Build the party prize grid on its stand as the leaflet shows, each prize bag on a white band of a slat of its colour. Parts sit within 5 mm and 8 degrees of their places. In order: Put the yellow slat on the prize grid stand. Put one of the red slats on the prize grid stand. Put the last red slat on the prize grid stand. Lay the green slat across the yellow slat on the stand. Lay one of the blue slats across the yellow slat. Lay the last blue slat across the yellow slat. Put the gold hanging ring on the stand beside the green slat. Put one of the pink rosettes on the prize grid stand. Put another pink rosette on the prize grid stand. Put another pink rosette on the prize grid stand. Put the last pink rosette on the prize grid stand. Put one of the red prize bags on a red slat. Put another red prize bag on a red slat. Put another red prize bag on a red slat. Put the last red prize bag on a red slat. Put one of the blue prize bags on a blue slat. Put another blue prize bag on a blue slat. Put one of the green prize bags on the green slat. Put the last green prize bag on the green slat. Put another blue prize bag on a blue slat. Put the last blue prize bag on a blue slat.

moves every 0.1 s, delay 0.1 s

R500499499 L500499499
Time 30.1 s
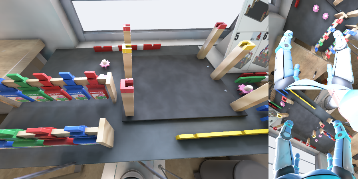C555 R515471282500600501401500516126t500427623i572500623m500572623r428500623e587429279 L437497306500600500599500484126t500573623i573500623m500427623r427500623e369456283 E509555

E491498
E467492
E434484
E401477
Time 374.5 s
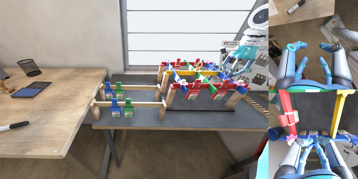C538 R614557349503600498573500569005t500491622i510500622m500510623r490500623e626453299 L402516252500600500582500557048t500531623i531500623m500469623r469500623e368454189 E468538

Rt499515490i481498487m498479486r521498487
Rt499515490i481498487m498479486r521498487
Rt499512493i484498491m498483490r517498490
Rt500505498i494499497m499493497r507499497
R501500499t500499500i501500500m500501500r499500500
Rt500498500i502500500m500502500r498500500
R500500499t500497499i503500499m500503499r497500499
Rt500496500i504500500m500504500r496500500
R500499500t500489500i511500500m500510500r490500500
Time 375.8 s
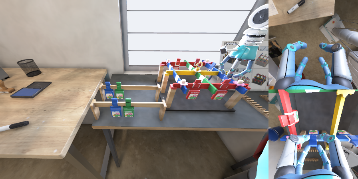C538 R614557349503600498572500569030t500478623i522500623m500522623r478500623e626453299 L402516252500600500582500557048t500531623i531500623m500469623r469500623e368454189 E468538

R500481499i509500500r491500500
R500469499
R498461499500501500500
R482467494500507500500
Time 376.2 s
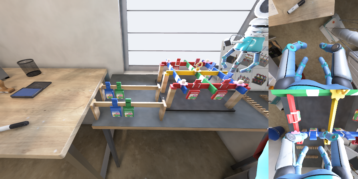C538 R614548349503600498573500569047t500470623i530500623m500530623r470500623e628450295 L402516252500600500582500557048t500531623i531500623m500469623r469500623e368454189 E468538

R463480490500514500500
R451494487500518499500
R445503486500520499500
R443506485500522500500
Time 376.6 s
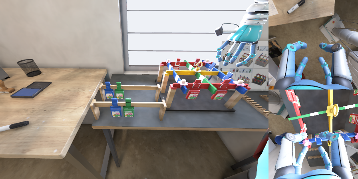C538 R597541345503600498586499552048t500469623i531500623m500530623r469500623e629449292 L402516252500600500582500557048t500531623i531500623m500469623r469500623e368454189 E468538

R442507484500523500500
R443507484500523500500
R443506485500522500500e477506531
R443506485500522500500
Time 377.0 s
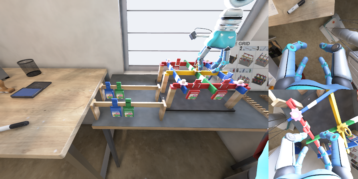C538 R571545339502600498598498521048t500469623i531500623m500530623r469500623e623452303 L402516252500600500582500557048t500531623i531500623m500469623r469500623e368454189 E468538

R443506485501523500500
R444507485500523500500
R444506485500522500500
R443506486500522500500
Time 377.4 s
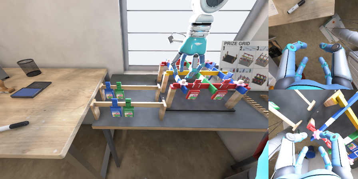C538 R546548333502600498599498489048t500469623i531500623m500530623r469500623e609456318 L402516252500600500582500557048t500531623i531500623m500469623r469500623e368454189 E468538

R443506486501523500500e449511527
R443506485501523500500
R443506485501522500500
R444507485500522500500
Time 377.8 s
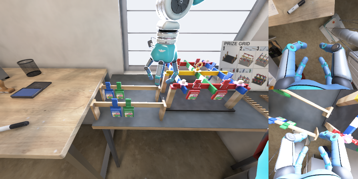C538 R521551327501600499590499457048t500469623i531500623m500530623r469500623e587461330 L402516252500600500582500557048t500531623i531500623m500469623r469500623e368454189 E468538

R445507486500522501500
R451509487500519501500
R462512490500515500500
R478514494501509500500
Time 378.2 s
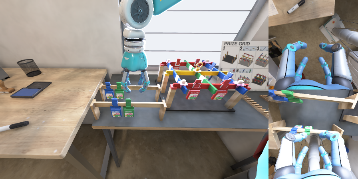C538 R498556321500600499574499432048t500469623i531500623m500530623r469500623e565469334 L402517252500600500582500557048t500531623i531500623m500469623r469500623e368454189 E468538

R491514497
R499509499500501501500
R501503500
R501500500
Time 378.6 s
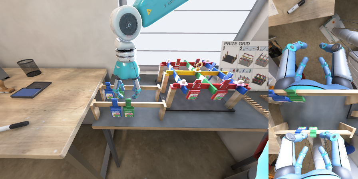C538 R494561320500600500570500428048t500469623i531500623m500530623r469500623e558474334 L402516252500600500582500557048t500531623i531500623m500469623r469500623e368454189 E468538

hold
hold
R500501500t500503500i497500500m500498500r503500500
R500504500t500504500i495500500m500496500r505500500e497499500
R500507500t500504500e494503499
